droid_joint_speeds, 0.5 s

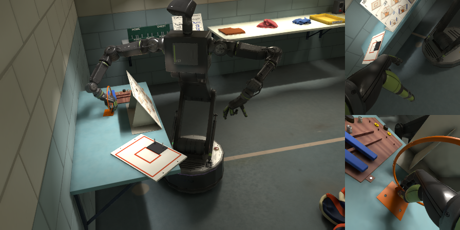R joints 18 81 -50 75 115 -86 -143, 240 -517 730, 0 0 -100, -56 83 0, 0, tips 16 43 123, 21 60 125, 4 56 125, -12 52 121, -28 56 109. L joints 6 85 -24 111 109 -60 -70, 327 351 820, -1 9 -100, -15 98 9, 96, tips 16 12 123, 24 -106 124, 6 -106 125, -10 -40 66, -21 -39 59. Torso joints 380. Base. Camera 1842 455 1724, -82 -27 -51, -28 96 -6

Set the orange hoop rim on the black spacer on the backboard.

[0.00, 0.07, 0.02, 0.07, 0.04, -0.02, 0.03, 1.00, -0.001, -0.005, 0.004, 0.000, 0.003, 0.001, -0.001, 0.002, 0.001, 0.000, 0.000, 0.000, 0.000, 0.000, 0.000, 0.00, 0.00, 0.00, 0.00, 0.00, 0.00, 0.00, 0.00, 0.000, 0.000, 0.000, 0.000, 0.000, 0.000, 0.000, 0.000, 0.000, 0.000, 0.000, 0.000, 0.000, 0.000, 0.000, 0.000, 0.000, 0.000, 0.000]
